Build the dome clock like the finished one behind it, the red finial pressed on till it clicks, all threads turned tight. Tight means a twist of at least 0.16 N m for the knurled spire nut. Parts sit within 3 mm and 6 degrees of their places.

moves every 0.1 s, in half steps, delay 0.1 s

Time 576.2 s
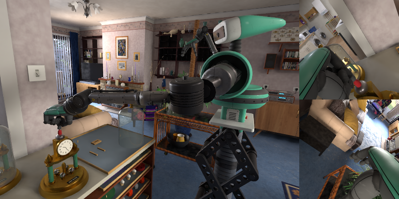C513 R579485601500600500414500551096t515488623i521606624m504606625r487607622l472604602e645508584 L412570402470593520589535472000t521456581i518454624m506456575r490460566l478462560e528526362

L500514500
Li499497501
hold
Li499497501
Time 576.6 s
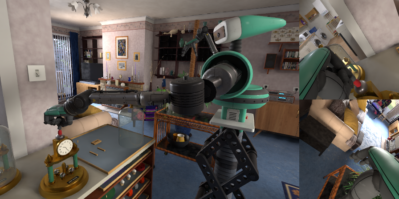C513 R580485601500600500414500551096t515488623i521606624m504606625r487607622l472604602e645508584 L412571402469593521589536472000t521456581i517454624m506456575r490460566l478462560e528526362

hold
L500516500
L500518500
L500522500
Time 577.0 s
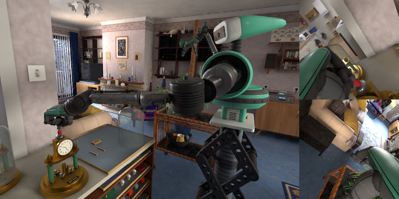C513 R580485601500600500414500551096t515488623i521606624m504606625r487607622l472604602e645508584 L412571402469593521589536472000t521456581i517452625m506456575r490460566l478462560e528526362

L498526499
L498530499
L500534500
L500534500
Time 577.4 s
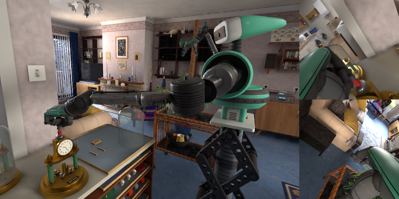C513 R580485601500600500414500551096t515488623i521606624m504606625r487607622l472604602e645508584 L412571401468592521589537472000t521456581i517451625m506456575r490460566l478462560e528526362

L498534499498502495500i500501500
L497534501
Li500502499
hold
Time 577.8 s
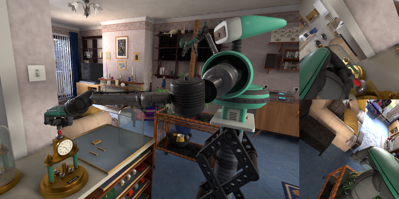C513 R580485601499600500414500551096t515488623i521606624m504606625r487607622l472604602e645508584 L412571401468592521588537472000t521456581i517450625m506456575r490460566l478462560e528527363

L500534500
Li501504499
L500534500
L500538500i501505498
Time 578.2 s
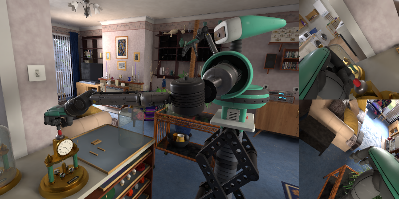C513 R580485601500600500414500551096t515488623i521606624m504606625r487607622l472604602e645508584 L412571402468592521588537472000t521456581i517450625m506456575r490460566l478462560e528527363

L500542500i500504499
L500544500i500503499
L500548500i500501500
L501554498i500503499
